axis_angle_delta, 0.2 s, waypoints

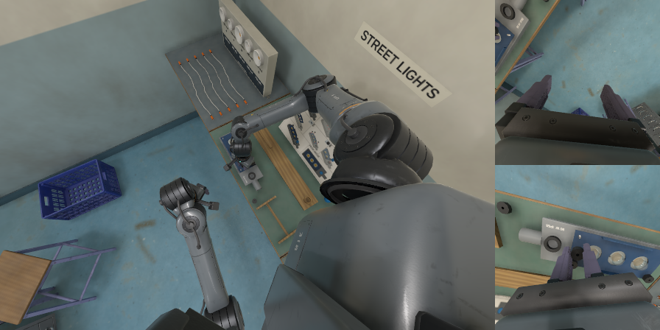R 333 -319 892, 0 0 -100, 98 -20 0, 24. L 388 -53 1056, 0 0 -100, 0 100 0, 94. Base. Camera 183 -50 1725, 15 -32 -94, -91 -42 0

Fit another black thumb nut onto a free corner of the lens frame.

right position: 0.9 0.2 -1.5; rotation: 0.00 0.00 1.00 14.6; gripper: 1.7
left position: 0.0 0.0 0.0
base: 0.0 0.0 0.0
